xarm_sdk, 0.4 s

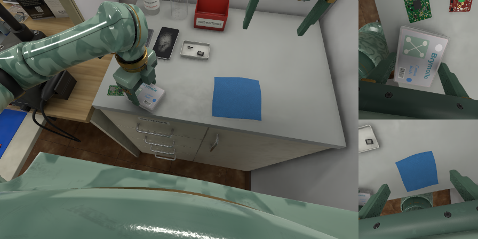R 529 -137 206, 0 0 -100, 0 -100 0, 110. L 413 162 37, 0 1 -100, 94 -33 0, 77. Camera 161 10 460, 39 7 -92, 18 -98 0
right.set_servo_cartesian([528.8, -137.5, 205.9, 180.0, 0.1, 0.0])
right.set_gripper_position(850)
left.set_servo_cartesian([412.7, 162.4, 37.4, -179.8, -0.3, 70.5])
left.set_gripper_position(596)

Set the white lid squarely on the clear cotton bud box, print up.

right.set_servo_cartesian([528.8, -137.6, 205.8, 180.0, 0.0, 0.0])
left.set_servo_cartesian([413.1, 162.2, 25.7, -180.0, -0.5, 70.7])
left.set_gripper_position(517)
